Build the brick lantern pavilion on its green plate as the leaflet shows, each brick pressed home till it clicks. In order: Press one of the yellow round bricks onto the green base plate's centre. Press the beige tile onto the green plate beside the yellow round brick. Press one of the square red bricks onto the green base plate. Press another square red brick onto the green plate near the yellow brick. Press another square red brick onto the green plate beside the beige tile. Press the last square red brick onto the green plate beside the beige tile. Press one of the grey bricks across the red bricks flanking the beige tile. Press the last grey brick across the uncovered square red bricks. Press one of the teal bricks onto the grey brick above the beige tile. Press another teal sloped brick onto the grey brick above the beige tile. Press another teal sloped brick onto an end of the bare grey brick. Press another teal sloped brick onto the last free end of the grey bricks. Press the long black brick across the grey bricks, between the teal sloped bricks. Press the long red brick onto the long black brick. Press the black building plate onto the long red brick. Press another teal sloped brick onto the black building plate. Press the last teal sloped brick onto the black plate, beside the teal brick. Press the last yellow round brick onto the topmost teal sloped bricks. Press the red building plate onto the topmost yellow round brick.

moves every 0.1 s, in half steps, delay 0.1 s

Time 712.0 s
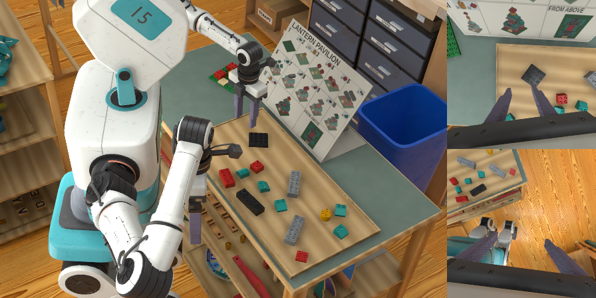C544 R494774470500600500502500400128e473737405 L530831614500600501566500425054e473759666

L526504400
L524506401499502498500
L523510402
L521518415498504501500
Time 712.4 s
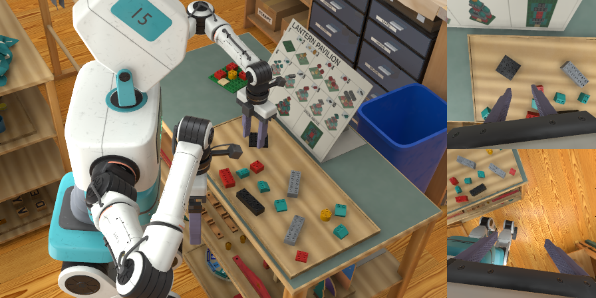C544 R494774470500600500502500400128e473737405 L536832592500600501565501424054e492758655

L516526436
L510528460
L505522484
L501516497
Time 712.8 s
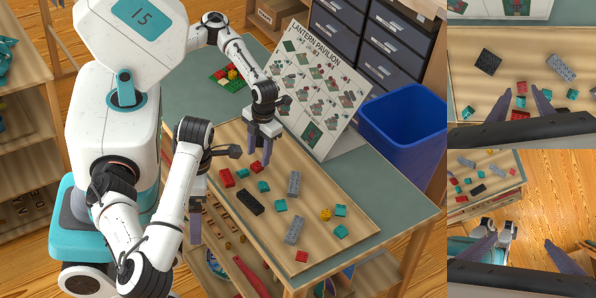C544 R494774470500600500502500400128e473737405 L539837580499600501564501423054e503761645

L500512500499500498500
L500508500
hold
hold
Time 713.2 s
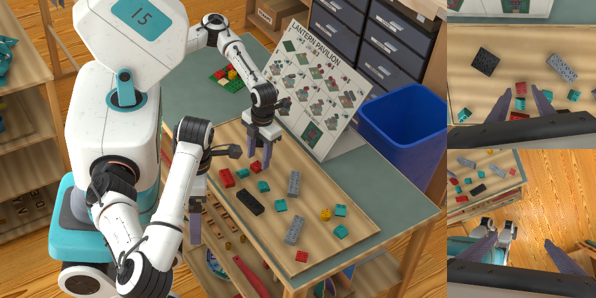C544 R494774470500600500502500400128e473737405 L539840579500600500564500423054e503762645

hold
L500514500500502500491
L500526500
L498526501
L500518500500500500492
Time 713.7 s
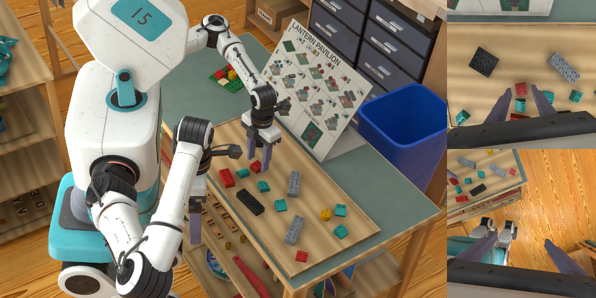C544 R494774470500600500502500400128e473737405 L539843579500600500563500422046e503764645

L500512500
L500508500
hold
hold
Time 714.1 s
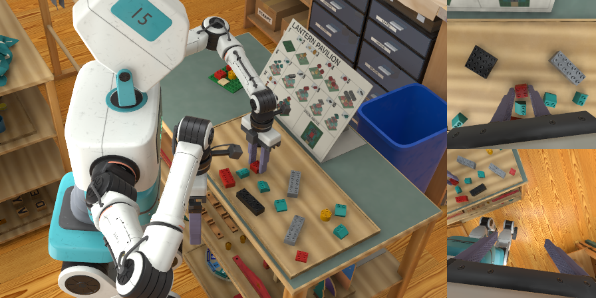C544 R494774470500600500502500400128e473737405 L539846580500600500563500422038e503765644

L500500500500500500462
hold
hold
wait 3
L500486500e502484499
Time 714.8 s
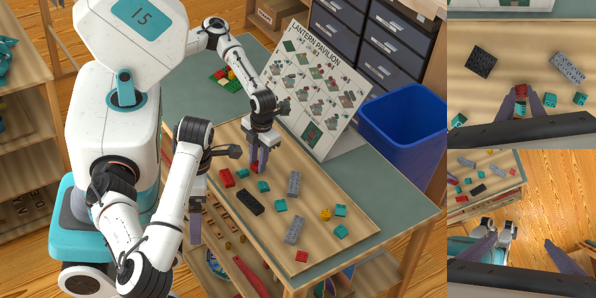C544 R494774470500600500502500400128e473737405 L539846580500600500563500422030e503765644

L500470504e498480504
L497450520e484476521
L491440542500498500500
L488450571
